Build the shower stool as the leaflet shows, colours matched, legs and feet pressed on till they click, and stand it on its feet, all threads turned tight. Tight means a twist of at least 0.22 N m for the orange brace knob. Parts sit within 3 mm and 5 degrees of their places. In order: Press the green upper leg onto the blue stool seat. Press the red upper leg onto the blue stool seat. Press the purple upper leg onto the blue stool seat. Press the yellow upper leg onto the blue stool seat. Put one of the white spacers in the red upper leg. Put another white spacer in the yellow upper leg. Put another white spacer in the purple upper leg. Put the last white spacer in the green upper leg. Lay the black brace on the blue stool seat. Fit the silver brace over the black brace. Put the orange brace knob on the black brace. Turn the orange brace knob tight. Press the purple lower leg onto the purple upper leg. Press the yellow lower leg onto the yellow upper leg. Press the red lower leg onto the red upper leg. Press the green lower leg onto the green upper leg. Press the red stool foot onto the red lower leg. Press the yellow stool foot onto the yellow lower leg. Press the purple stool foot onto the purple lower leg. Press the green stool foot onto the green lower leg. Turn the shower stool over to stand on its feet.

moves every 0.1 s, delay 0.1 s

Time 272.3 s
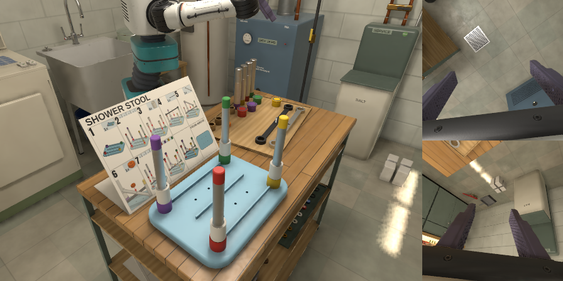C533 R569555582564577508487500599060e529530508 L491571695499600500462499592128e416502709

R500500502 L498500501
hold
hold
hold
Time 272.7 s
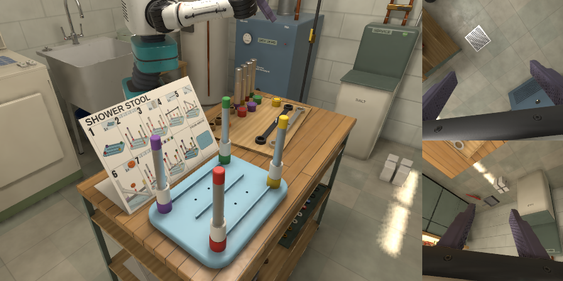C533 R569555581564577507488501599060e528530506 L492572694500600500463500593128e418502709

R500501499500500500483
R500506495
R500514490500499501500
R500525482500495504500
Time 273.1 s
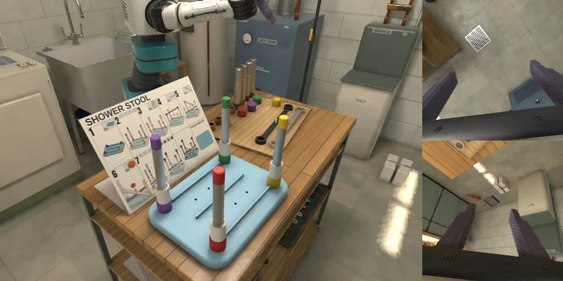C533 R569557580564577507488501599058e527530505 L492572694500600500463500593128e418502709

R500533475500492506500
R499538470499489509500
R498540468497487510500
R499540466497486511500
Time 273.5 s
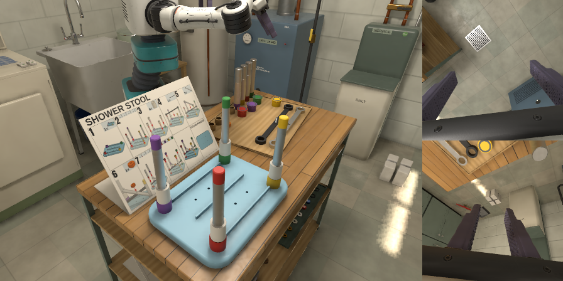C533 R568572568554583514475500597043e521538491 L492571694500600500463500593128e418502709

R500540465496485511500
R502539465495485510500
R502539465495486510500
R502540465495486510500
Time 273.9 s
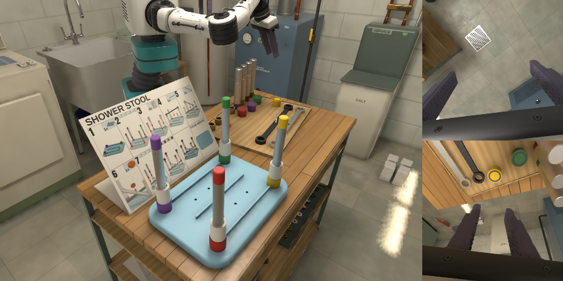C533 R569589553536591519454500589043e511545477 L492571694500600500463500593128e418502709

R502540466494486510500
R502541467493486509500
R503542467492485508500e498504498
R503542467492485508500e502504502
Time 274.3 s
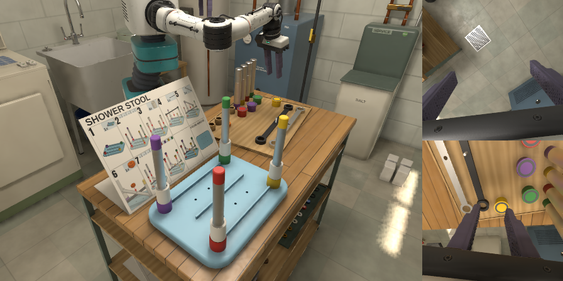C533 R570607538518597516436499577043e506548473 L492572694500600500463500593128e418502709

R503542468492486507500e504506504
R502543469491486507500e506508506
R502542469491486506500e507508507
R503540473493489505500
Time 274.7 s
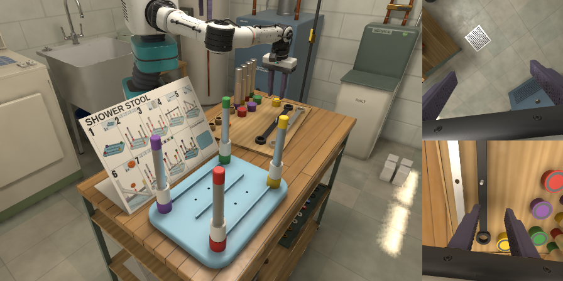C533 R571626524504600507421499561043e508550474 L492572694500600500463500593128e418502709

R504535477495492503500
R502526485497496501500
R501516492
R500507497499500499500
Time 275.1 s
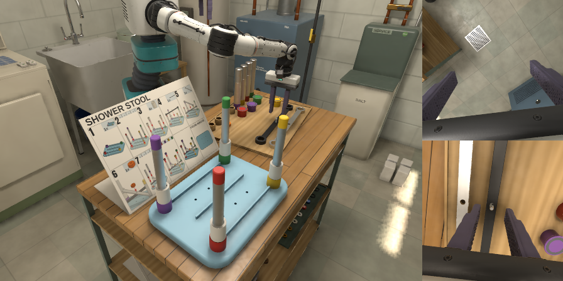C533 R572640515499600501415499553043e510554477 L492571694500600500463500593128e418502709

R500502500
hold
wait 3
R501499500
hold
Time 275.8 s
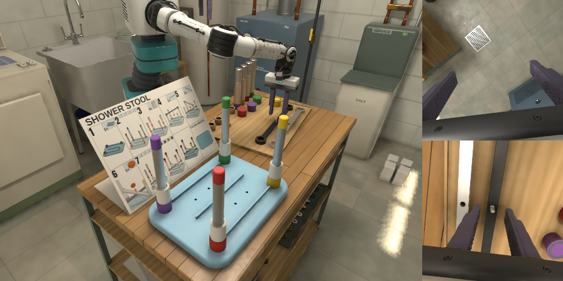C533 R572641515500600500415500553043e510554477 L492571694500600500463500593128e418502709

R500500501
hold
hold
R500506500
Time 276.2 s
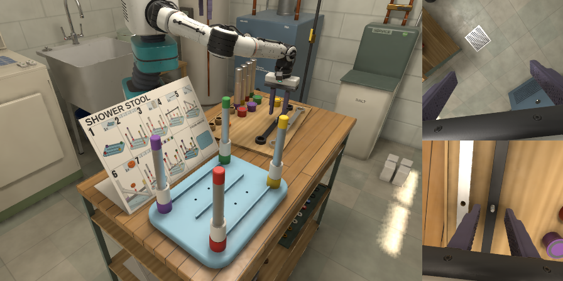C533 R572641515500600500415500553043e510554477 L492572694500600500463500593128e418502709

R500512500
R500517500
R500519500
R500516500
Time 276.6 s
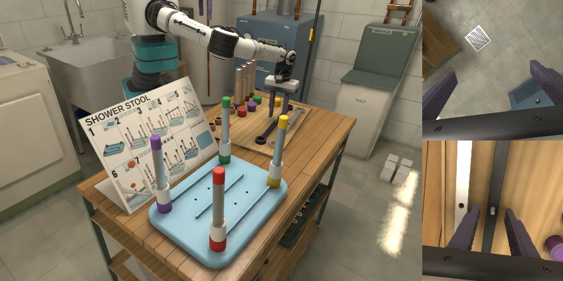C533 R572645515500600500415500553043e511556478 L492571694500600500463500593128e418502709

R500512500
R500507500
hold
hold
